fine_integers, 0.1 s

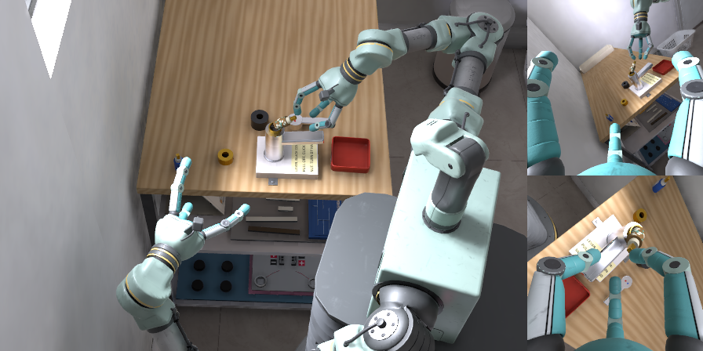R 350 -342 177, 49 30 -82, 62 -78 9, 42, tips 0 -29 147, 25 14 146, -25 14 147. L 461 41 335, -11 -99 -7, -99 12 -2, 142, tips 0 82 147, 71 -41 147, -71 -41 147. Base. Camera 126 766 1535, 17 -55 -82, -95 -31 1
35027,-34189,17721,-27111,-9923,-8914,4207,0,-2931,14659,2526,1444,14638,-2484,1437,14669,46121,4087,33516,11649,-13266,11041,14210,0,8201,14657,7111,-4103,14652,-7109,-4105,14652,0,0,0

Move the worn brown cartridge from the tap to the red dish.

36581,-33626,18288,-25964,-11278,-11311,4220,0,-2942,14657,2549,1480,14707,-2496,1440,14664,46120,4078,33517,11640,-13266,11055,14210,0,8202,14656,7111,-4103,14652,-7110,-4105,14652,6,-1,1
